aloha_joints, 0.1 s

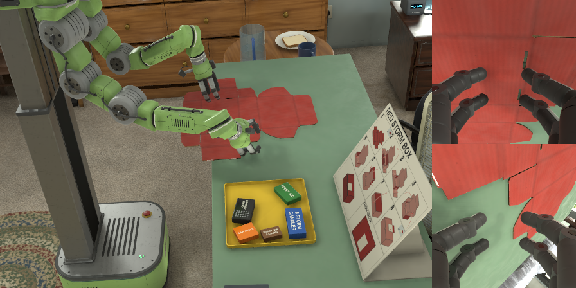R joints 22 6 47 42 76 -102 -71, 627 -233 52, 40 59 -70, 3 75 66, 40, tips 18 -28 147, 18 28 147, -18 28 147, -18 -28 147. L joints -18 -8 34 93 43 -131 -26, 496 87 50, 26 0 -97, 0 100 0, 40, tips 19 28 147, 18 -28 147, -18 -28 147, -18 28 147. Torso joints 738. Base. Camera 572 -1769 1172, -4 81 -59, 100 -1 -8
[-0.310, -0.146, 0.586, 1.624, 0.744, -2.283, -0.461, 0.32, 0.019, 0.028, 0.147, 0.018, -0.028, 0.147, -0.018, -0.028, 0.147, -0.018, 0.028, 0.147, 0.391, 0.099, 0.820, 0.725, 1.331, -1.774, -1.233, 0.32, 0.018, -0.028, 0.147, 0.018, 0.028, 0.147, -0.018, 0.028, 0.147, -0.018, -0.028, 0.147, 0.738, 0.000, 0.000, 0.000]

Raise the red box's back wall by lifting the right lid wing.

[-0.440, -0.153, 0.575, 1.622, 0.667, -2.222, -0.381, 0.32, 0.019, 0.028, 0.147, 0.018, -0.028, 0.147, -0.018, -0.028, 0.147, -0.018, 0.028, 0.147, 0.428, 0.208, 0.663, 0.630, 1.558, -1.647, -1.386, 0.32, 0.018, -0.028, 0.147, 0.018, 0.029, 0.147, -0.018, 0.028, 0.147, -0.018, -0.028, 0.147, 0.738, 0.000, 0.000, 0.000]
